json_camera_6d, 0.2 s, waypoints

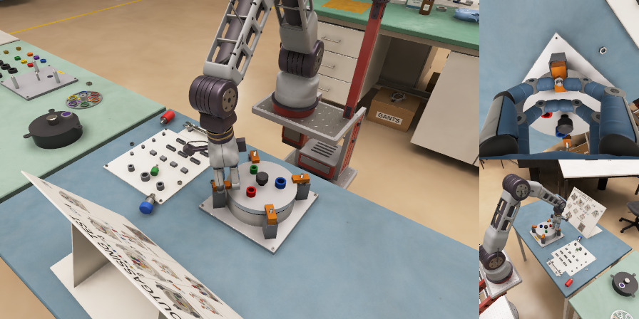R -26 62 825, 11 76 65, -7 -64 76, 10, tips 19 -13 131, 18 13 129, -18 4 130, -18 -6 129. Base. Camera 665, 2 -77 -64
{"arm": {"position": [-0.026, 0.062, 0.825], "rotation": [-0.992, 0.125, 0.016, -0.068, -0.642, 0.764], "gripper": 0.010, "thumb": [0.019, -0.013, 0.131], "index": [0.018, 0.013, 0.129], "middle": [-0.018, 0.004, 0.130], "ring": [-0.018, -0.006, 0.129]}, "base": [0.000, 0.000, 0.000]}

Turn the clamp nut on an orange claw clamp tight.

{"arm": {"position": [-0.027, 0.062, 0.826], "rotation": [-0.993, 0.113, 0.029, -0.051, -0.642, 0.765], "gripper": 0.000, "thumb": [0.019, 0.007, 0.116], "index": [0.018, -0.014, 0.109], "middle": [-0.018, -0.022, 0.107], "ring": [-0.018, 0.020, 0.108]}, "base": [0.000, 0.000, 0.000]}
